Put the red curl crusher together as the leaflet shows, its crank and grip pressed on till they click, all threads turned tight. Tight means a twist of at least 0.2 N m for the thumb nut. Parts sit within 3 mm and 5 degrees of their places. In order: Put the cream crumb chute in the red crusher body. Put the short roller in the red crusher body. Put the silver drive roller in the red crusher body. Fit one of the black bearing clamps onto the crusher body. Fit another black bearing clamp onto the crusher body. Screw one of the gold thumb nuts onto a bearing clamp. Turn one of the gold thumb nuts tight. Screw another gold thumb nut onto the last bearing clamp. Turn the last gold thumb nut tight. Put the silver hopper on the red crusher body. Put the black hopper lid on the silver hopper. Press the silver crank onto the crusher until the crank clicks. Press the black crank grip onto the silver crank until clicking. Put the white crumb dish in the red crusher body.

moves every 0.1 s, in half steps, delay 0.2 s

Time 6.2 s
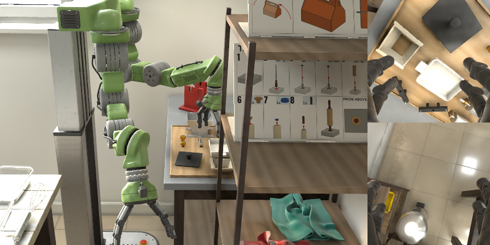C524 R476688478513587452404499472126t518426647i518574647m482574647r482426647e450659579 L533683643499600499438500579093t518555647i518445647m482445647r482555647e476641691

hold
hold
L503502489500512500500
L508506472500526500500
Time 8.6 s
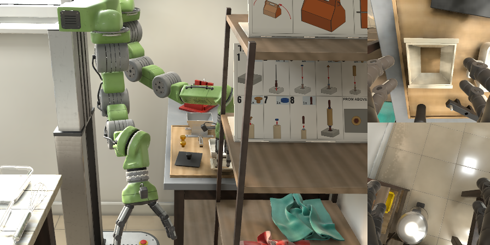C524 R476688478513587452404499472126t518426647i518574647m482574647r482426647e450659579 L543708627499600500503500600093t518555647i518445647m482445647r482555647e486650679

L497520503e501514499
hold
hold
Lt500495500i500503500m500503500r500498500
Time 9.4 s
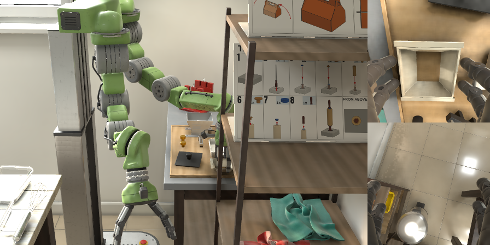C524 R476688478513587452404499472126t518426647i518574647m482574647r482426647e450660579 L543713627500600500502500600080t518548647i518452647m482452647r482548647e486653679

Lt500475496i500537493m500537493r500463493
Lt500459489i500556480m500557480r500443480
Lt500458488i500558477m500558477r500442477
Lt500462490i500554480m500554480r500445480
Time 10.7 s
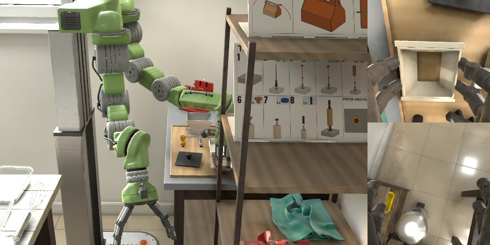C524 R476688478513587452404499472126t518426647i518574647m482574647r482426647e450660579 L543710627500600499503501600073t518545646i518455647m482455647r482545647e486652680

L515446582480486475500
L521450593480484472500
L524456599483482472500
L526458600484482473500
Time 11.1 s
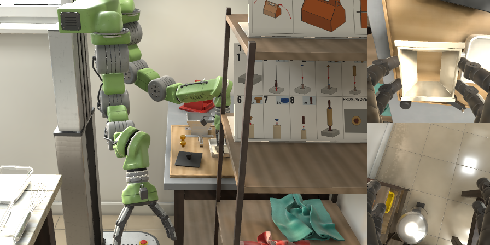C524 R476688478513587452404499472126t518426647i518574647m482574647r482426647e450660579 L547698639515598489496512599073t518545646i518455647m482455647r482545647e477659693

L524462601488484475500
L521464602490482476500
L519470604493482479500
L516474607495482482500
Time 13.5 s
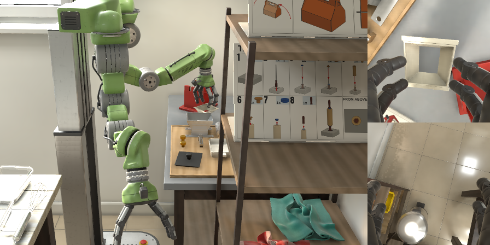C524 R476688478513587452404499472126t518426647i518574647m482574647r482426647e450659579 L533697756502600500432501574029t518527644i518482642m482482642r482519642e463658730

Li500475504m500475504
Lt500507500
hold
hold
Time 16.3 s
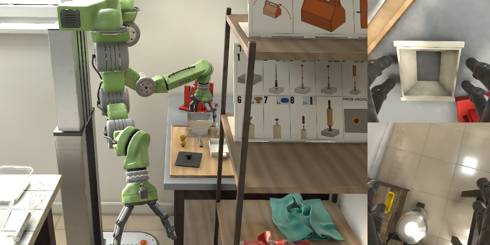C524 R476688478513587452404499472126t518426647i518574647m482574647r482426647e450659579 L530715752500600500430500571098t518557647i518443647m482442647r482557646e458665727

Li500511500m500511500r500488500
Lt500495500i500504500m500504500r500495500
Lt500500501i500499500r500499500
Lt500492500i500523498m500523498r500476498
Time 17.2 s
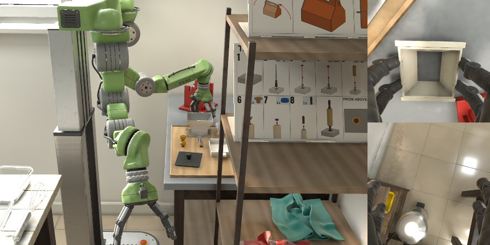C524 R476688478513587452404499472126t518426647i518574647m482574647r482426647e450659579 L530715752500600500430500571073t518545647i518456646m482456646r482545646e458665727

Lt500475496i500542489m500542489r500454487
L499496501t500479497i500537492m500538492r500459490
L499476501t500480497i500536492m500536492r500460490
L499456501i500535493m500535493r500461491
L497450503r500460491
L497458503t500479497i500536492m500536492
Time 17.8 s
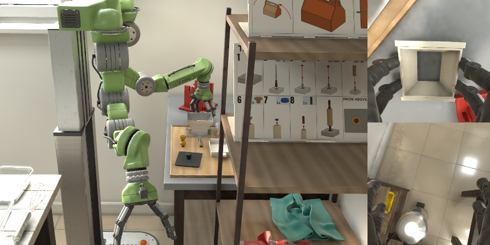C524 R476688478513587452404499472126t518426647i518574647m482574647r482426647e450659579 L530711752501600500430501571074t518546647i518456646m482456647r482545646e459663727

L497476503
hold
hold
hold
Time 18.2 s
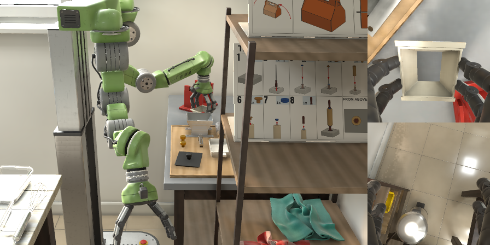C524 R476688478513587452404499472126t518426647i518574647m482574647r482426647e450659579 L530705752500600500430500571073t518546647i518456646m482456646r482545646e459660727

hold
hold
R497494503 L499494501
R497482503e500484500 L499482501e501488501
R499464501e501468499 L499466501e501472501
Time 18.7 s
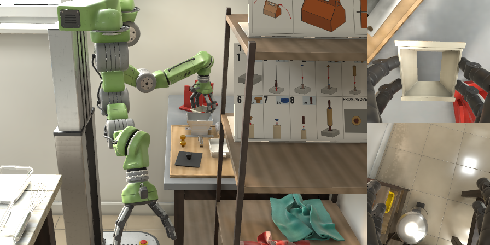C524 R476688478513587452404499472126t518426647i518574647m482574647r482426647e450659579 L530705752500600500430500571073t518546647i518456646m482456646r482545646e459660728

R499450501e500456497 L497452503e501458501
R497450503e501456499 L497452503e501454501
R496452501e500456500 L499454501e501456501
R497458500e500458500 L499458501e500458500
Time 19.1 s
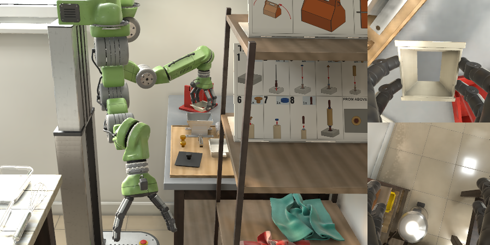C524 R476679478513587452404499472126t518426647i518574647m482574647r482426647e450651579 L530696752500600500430500571073t518546647i518456646m482456646r482545646e459653728

R499454501e501456499 L499456501e500456500
R499458501e500458500 L499458501e500458500
R497466503e500462503 L499468501e500464500
R497484503e500478503 Le499480499
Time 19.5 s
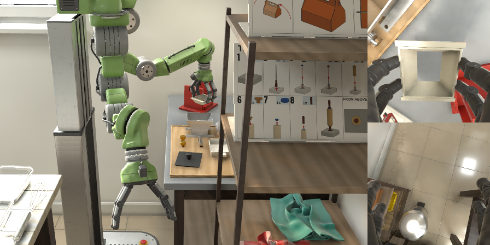C524 R476670478513587452404499472126t518426647i518574647m482574647r482426647e450642578 L530687752500600500430500571073t518546647i518456646m482456646r482545646e460644728

L497496503
hold
hold
hold
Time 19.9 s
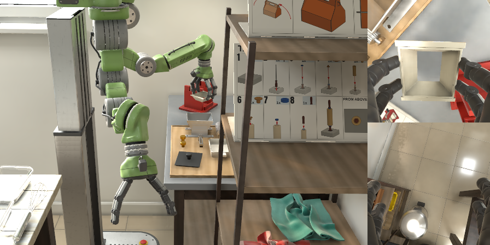C524 R476669478513587452404499472126t518426647i518574647m482574647r482426647e450639579 L530686752500600500430500571073t518546647i518456646m482456646r482545646e459641728

L495484523501496496500
L494470547503494491500
L493454571505490489500
L493448585507488490500
L493448596506486491500
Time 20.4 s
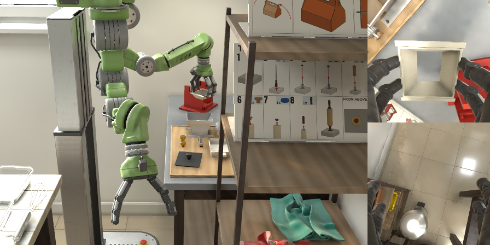C524 R476669478513587452404499472126t518426647i518574647m482574647r482426647e450639579 L530682758504600501428502569073t518546647i518456646m482456646r482545646e459640729

L492456603503486497500
L492470609501486501500
L493482610499486507500
L495502603496486507500
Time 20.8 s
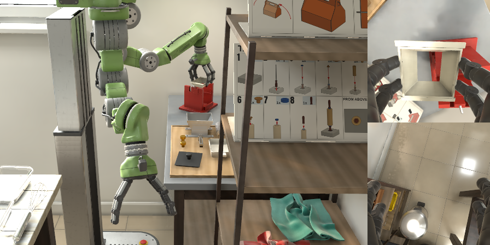C524 R476669478513587452404499472126t518426647i518574647m482574647r482426647e450639579 L529672778508600504421504562073t518546647i518456646m482456646r482545646e464635737

L494516589494488509500
L495522565496492507500
L496516544497494506500
L496508521
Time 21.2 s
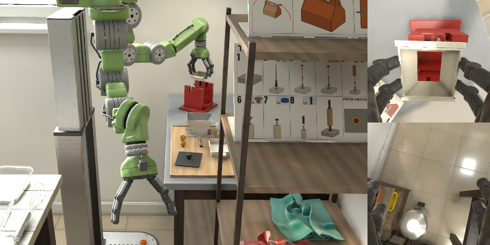C524 R476668478513587452404499472126t518426647i518574647m482574647r482426647e450639579 L528673797502600501416501554073t518546647i518456646m482456646r482545646e472631749

Re500498500 Le506508506
L499498499
hold
L499500499
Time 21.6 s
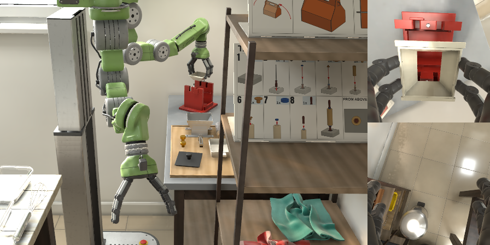C524 R476668478513587452404499472126t518426647i518574647m482574647r482426647e450639579 L528675801500600500415500553073t518546647i518456646m482456646r482545646e473632751

L497504492
L496510485501500499500
L496524487
L497538494
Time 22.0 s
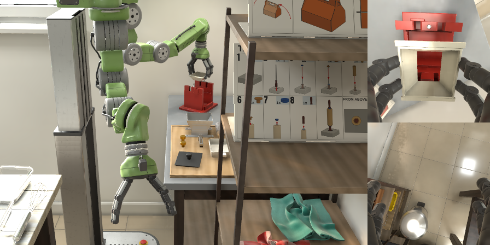C524 R476668478513587452404499472126t518426647i518574647m482574647r482426647e450639579 L528675800500600500415500553073t518546647i518456646m482456646r482545646e472633750

L497544500
L499544501
L499544501
L499544501
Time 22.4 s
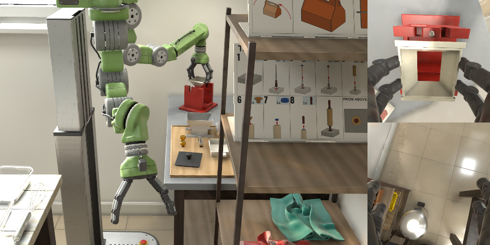C524 R476668478513587452404499472126t518426647i518574647m482574647r482426647e450639579 L528683799500600501415500553073t518546647i518456646m482456646r482545646e471637749

L497544500
L497542500
L497540500
L499536501
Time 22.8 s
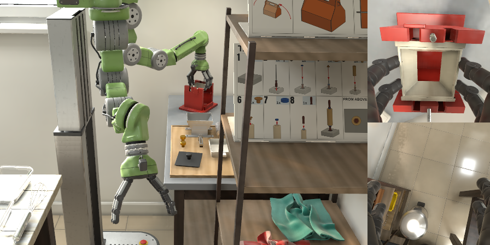C524 R476668478513587452404499472126t518426647i518574647m482574647r482426647e450639579 L528692799500600500415500553073t518546647i518456646m482456646r482545646e471642748

L499530501
L497524500
L497514500
hold
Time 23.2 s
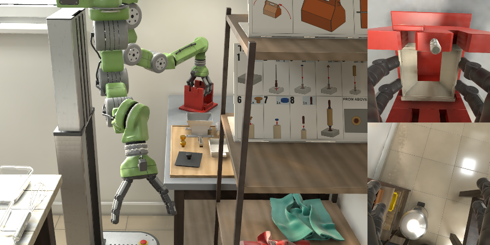C524 R476668478513587452404499472126t518426647i518574647m482574647r482426647e450639579 L528699799501600501415500553073t518546647i518456646m482456646r482545646e470644748

hold
Lt500479497i500538490m500539490r500459489
L499500501t500512502i500475505m500477505r500519503
Lt500515502i500467506m500469506r500523503
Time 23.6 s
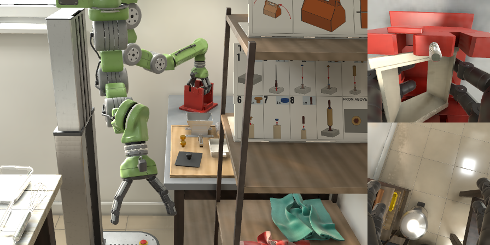C524 R476668478513587452404499472126t518426647i518574647m482574647r482426647e450639579 L528701799501600500415500553033t518531645i518482641m482480642r482525644e470644748

Lt500515501i500464503m500467503r500525501
Lt500504500i500488500m500489500r500509500
Lt500498499i500503499m500502499r500498499
L496500504t500496500i500508500m500507500
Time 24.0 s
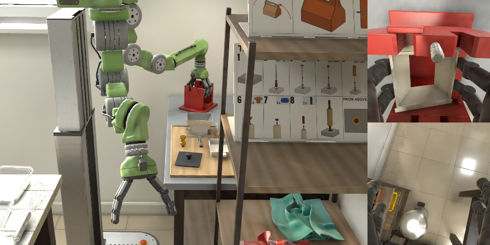C524 R476668478513587452404499472126t518426647i518574647m482574647r482426647e450639579 L528701799501600501415500553080t518546647i518450647m482451647r482547647e470644747

L492500506r500496500
L487500510i500504500m500504500
L486500509t500502500i500499500m500500499r500502500
L490500507m500498500
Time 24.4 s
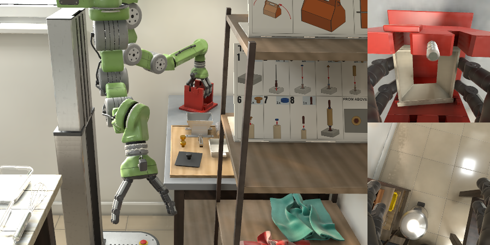C524 R476668478513587452404499472126t518426647i518574647m482574647r482426647e450639579 L527701799501600501415500553071t518543647i518456647m482456647r482544646e470644748

hold
L499498501i500499500m500499500
Lt500501500i500499500r500501500
L500498500t500503500i500498500m500498500r500502500
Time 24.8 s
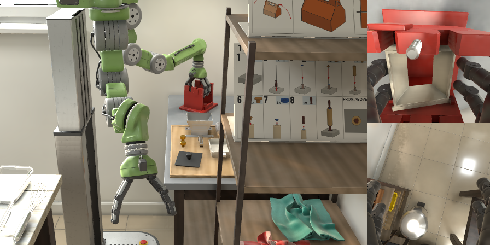C524 R476668478513587452404499472126t518426647i518574647m482574647r482426647e450639579 L526701801501600501415500553075t518546647i518454647m482454647r482546646e469645748

L501500499t500501500i500499500m500499500r500501500
L503500497t500503500i500497500m500497500r500504500
Lt500501500i500499500m500499500r500501500
L501498499t500504500i500495500m500496500r500505500
L501498499t500501500i500499500m500499500r500501500
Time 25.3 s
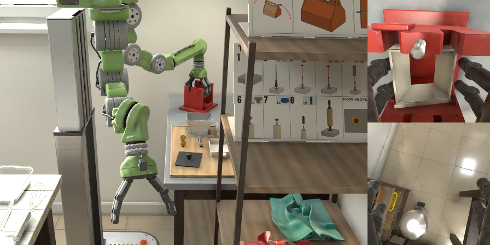C524 R476668478513587452404499472126t518426647i518574647m482574647r482426647e450639579 L527701800501600501415500553080t518548647i518452647m482452647r482548646e470644748

L504500499t500505500i500495500m500495500r500505500
hold
L501500499
hold
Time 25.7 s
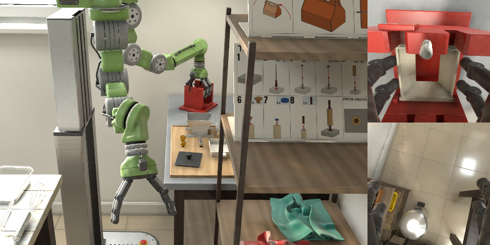C524 R476668478513587452404499472126t518426647i518574647m482574647r482426647e450639579 L527701800501600501415500553088t518552647i518448647m482448647r482552646e470644748

hold
hold
L496476501
L497452500
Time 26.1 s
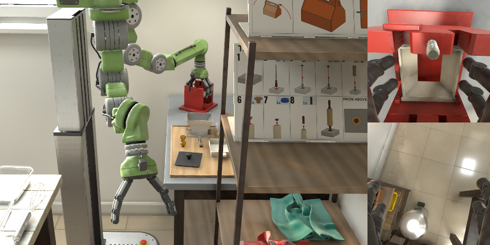C524 R476668478513587452404499472126t518426647i518574647m482574647r482426647e450639579 L528701799501600501415500553091t518554647i518446647m482446647r482554646e470644748

L500436500503498497500
L504436496504498493500t500494500i500503500m500503500r500497500
L518436484510494484500t500489500i500508500m500508500r500491500
L535442473515490476500t500487500i500512500m500512500r500487500
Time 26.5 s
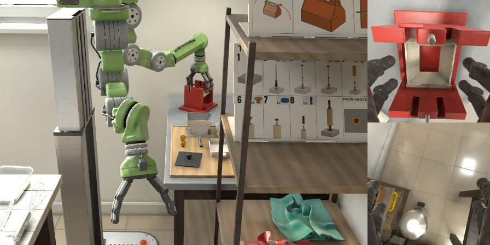C524 R476668478513587452404499472126t518426647i518574647m482574647r482426647e450639579 L528690799503600503415501552090t518553647i518447647m482447647r482553646e469641747

L552454461517488471500t500492500i500512500m500512500r500488500
L562468454515488470500i500512500m500512500r500488500
L570478445512488467500t500498500i500505500m500505500r500495500
L571488438508488466500t500497500i500505500m500505500r500495500
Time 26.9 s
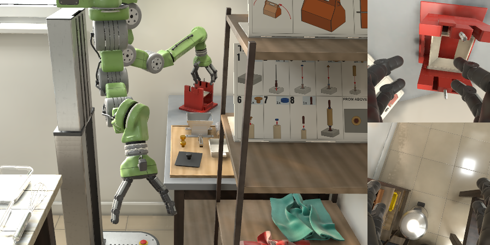C524 R476668478513587452404499472126t518426647i518574647m482574647r482426647e450639579 L539680792521597515412512546063t518540647i518461647m482461647r482539646e466643740

L570496428502488466500t500496500i500504500m500504500r500496500
L564502420498488467500t500495500m500504500r500497500
L558510411491488472500t500499500m500502500
L552514409486488478500t500491499i500513498m500513498r500487498
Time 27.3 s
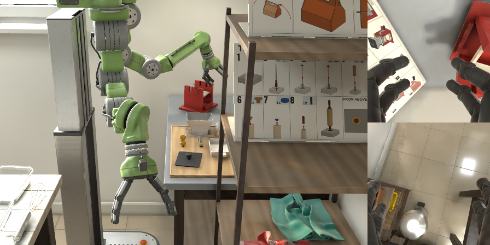C524 R476668478513587452404499472126t518426647i518574647m482574647r482426647e450639579 L554678777541589520413531539054t518536647i518466647m482466647r482534647e463647732

L545520405483490486500t500498500i500501500m500501500r500499500
L540524405482490493500
L534530402477490500500t500502500r500506501
L528532402477490506500
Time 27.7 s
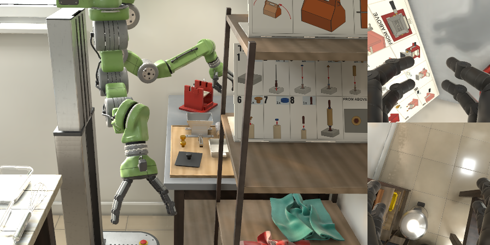C524 R476668478513587452404499472126t518426647i518574647m482574647r482426647e450639579 L564682757549586515414544527046t518532647i518470646m482470646r482530646e462649727

L518534401478490514500e531494485
L510538401478490520500i500499500e538492484
L500544402481488526500e541488484
L491546405485488530500
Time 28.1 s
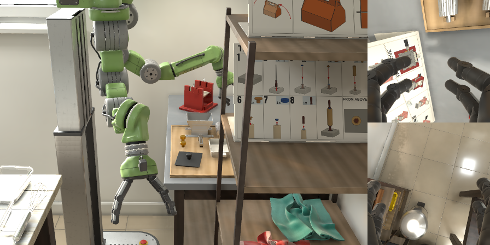C524 R476669478513587452404499472126t518426647i518574647m482574647r482426647e450639579 L568689736540592505409539514049t518533647i518468647m482468647r482533647e468648724

L487544413489488528500
L486538425492490526500
L488528446495492520500
L491518463497494514500
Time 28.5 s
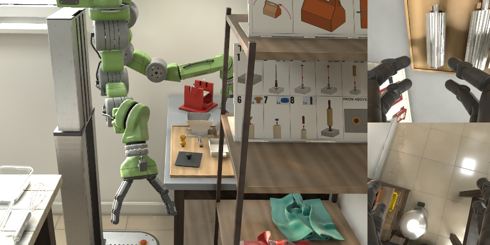C524 R476669478513587452404499472126t518426647i518574647m482574647r482426647e450639579 L566699717521598500402521503050t518533647i518467647m482468647r482533647e476645720

L494508483
L496502496
hold
L497498503500500500500
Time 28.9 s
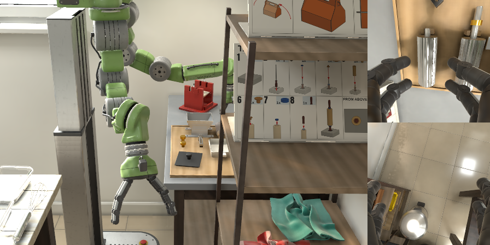C524 R476669478513587452404499472126t518426647i518574647m482574647r482426647e449639579 L564702712514599500401514500050t518533647i518467647m482468647r482533647e478643718

hold
hold
L506518503
L510536504
L511544505
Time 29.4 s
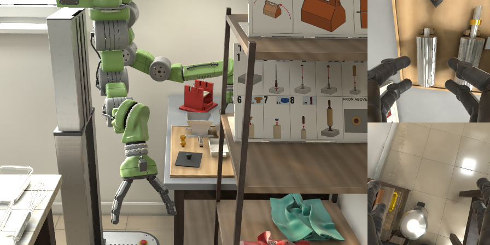C524 R476668478513587452404499472126t518426647i518574647m482574647r482426647e450639579 L565703712514599500401514500050t518533647i518467647m482468647r482533647e479643718

L509542503
L506536503
L501528501
L499516501
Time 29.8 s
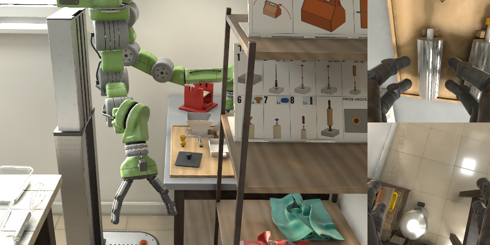C524 R476668478513587452404499472126t518426647i518574647m482574647r482426647e450639579 L567712712514599500401514500050t518533647i518467647m482468647r482533647e481645718

hold
hold
Lt500497500i500503500m500503500r500497500
Lt500492500i500509500m500508500r500491500
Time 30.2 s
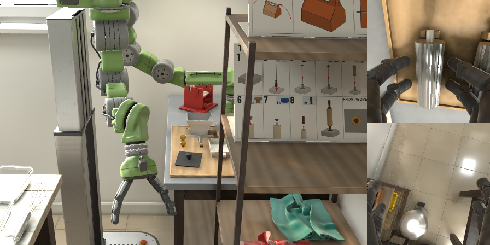C524 R476668478513587452404499472126t518426647i518574647m482574647r482426647e449639579 L567714712514599500401514500050t518533647i518467647m482468647r482533647e482646718

Lt500488500i500512500m500512500r500488500
Lt500495499i500508498m500508498r500492498
Lt500483494i500524491m500525491r500475491
Lt500470486i500541478m500541478r500458478
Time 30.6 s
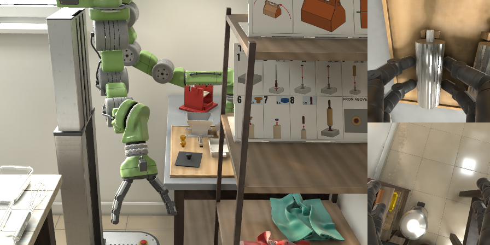C524 R476668478513587452404499472126t518426647i518574647m482574647r482426647e450639579 L567714712514599500401514500032t518524647i518476647m482476647r482524647e481646718

Lt500463479i500549467m500549467r500450467
Li500548468
Lt500465480
Lr500452468
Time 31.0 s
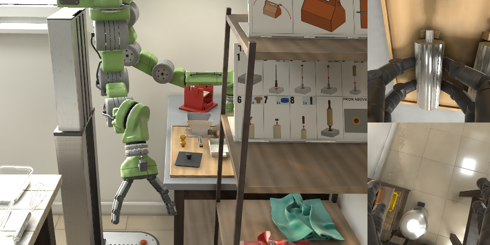C524 R476668478513587452404499472126t518426647i518574647m482574647r482426647e449639579 L567714712514599500401514500027t518522645i518478645m482478645r482522645e481646718

hold
hold
hold
L499494501
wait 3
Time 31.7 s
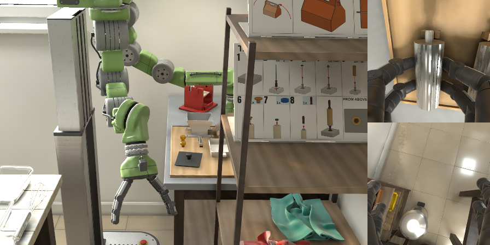C524 R476668478513587452404499472126t518426647i518574647m482574647r482426647e449639579 L567714712514599500401514500027t518521645i518478645m482478645r482522645e481646718

L499472504
L497446509499500499500
L495426531497506494500
L487424557493512490500
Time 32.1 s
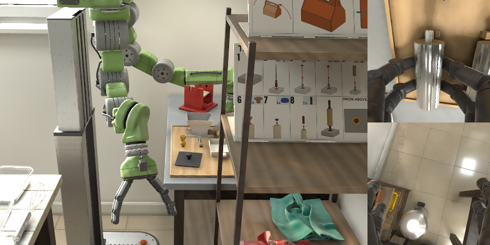C524 R476669478513587452404499472126t518426647i518574647m482574647r482426647e449639579 L568709713515599500401515500027t518521645i518478645m482478645r482522645e481644718

L484424579491516486500
L482430591491518486500
L480438598494518486500
L479446602494518486500
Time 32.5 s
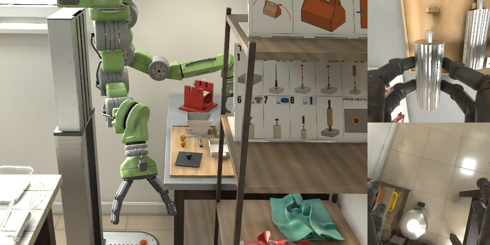C524 R476668478513587452404499472126t518426647i518574647m482574647r482426647e449639579 L565694726523597493403523509027t518521645i518478645m482478645r482522645e475644724

L475454604494518483500
L470460605494518483500e479504536
L462468605496516485500e481506537
L458470604496516485500e482502538
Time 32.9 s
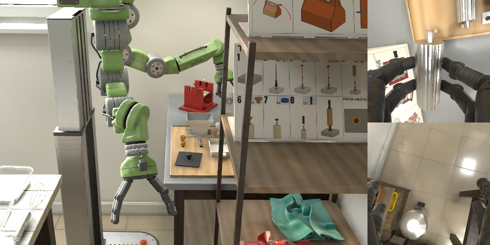C524 R476668478513587452404499472126t518426647i518574647m482574647r482426647e450639579 L561685747532593485409535520027t518521645i518478645m482478645r482522645e470644731

L453468600497516483500e482496536
L451464597495516482500e482492536
L445468594495516482500e481492537
L439478594497516483500e482496538
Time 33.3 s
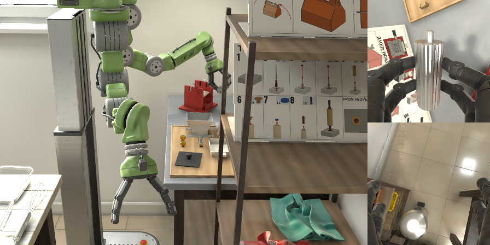C524 R476668478513587452404499472126t518426647i518574647m482574647r482426647e450639579 L553679767541588477416547529027t518521645i518478645m482478645r482522645e466643739

L434496592497516483500
L432508587497514483500
L435514579497512483500
L443516567498510484500
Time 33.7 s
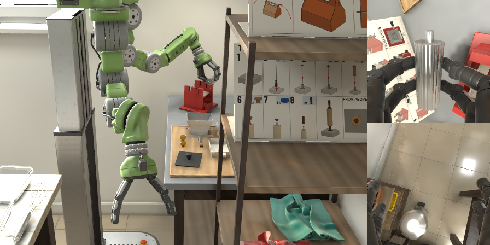C524 R476668478513587452404499472126t518426647i518574647m482574647r482426647e450639579 L540677786549582470427558537027t518521645i518478645m482478645r482522645e462643747

L457512550500508489500
L469508534501506493500
L483502517
hold
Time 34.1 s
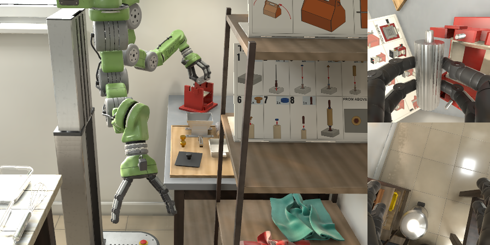C524 R476668478513587452404499472126t518426647i518574647m482574647r482426647e450639579 L532680797554577465435564540027t518522645i518478645m482478645r482522645e459643753

hold
hold
hold
hold
